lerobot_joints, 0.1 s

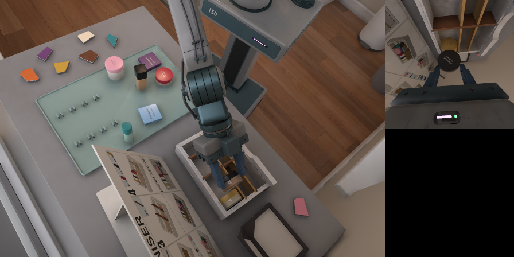R joints 21 65 63 92 -41 22 -31, 650 313 132, 23 67 -71, -95 32 -1, 50. Torso joints 530. Camera 904 291 721, -44 -18 -88, -60 78 14
{"j1.pos": 21.0, "j2.pos": 65.3, "j3.pos": 63.1, "j4.pos": 91.8, "j5.pos": -40.7, "j6.pos": 22.3, "j7.pos": -30.7, "grip.pos": 46, "t1.pos": 529.7}

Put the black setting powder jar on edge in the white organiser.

{"j1.pos": 20.8, "j2.pos": 65.5, "j3.pos": 62.7, "j4.pos": 91.9, "j5.pos": -40.9, "j6.pos": 21.6, "j7.pos": -30.7, "grip.pos": 37, "t1.pos": 529.7}
